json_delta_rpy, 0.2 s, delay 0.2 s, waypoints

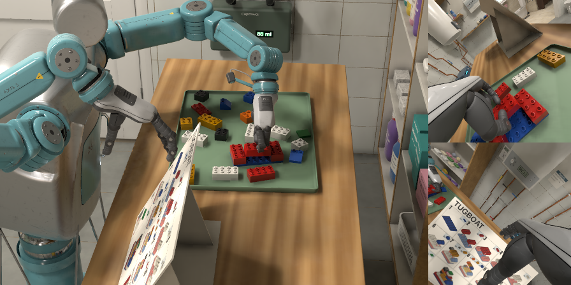R 369 -392 321, 0 0 -100, 100 0 0, 96, tips 15 -12 123, 21 106 124, 4 106 125. L 574 52 46, -7 -1 -100, -19 98 1, 8, tips 18 -30 107, 18 -62 108, 7 -45 63. Base. Camera 620 -1457 1036, -9 84 -54, 100 10 -1

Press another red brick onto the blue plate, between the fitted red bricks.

{"right": {"position": {"x": 0.3, "y": 0.0, "z": -0.1}}, "left": {"position": {"x": 2.0, "y": 0.2, "z": -2.0}, "rotation": {"roll": -0.1, "pitch": -0.2, "yaw": -0.1}, "grip": 0.00, "thumb": {"thumb_x": 0.0, "thumb_y": -6.0, "thumb_z": -3.1}, "index": {"index_x": 1.2, "index_y": 7.1, "index_z": -3.4}, "middle": {"middle_x": 0.0, "middle_y": -0.1, "middle_z": 0.0}}, "base": {"forward": 0.0, "left": 0.2, "turn_left": 0.0}}
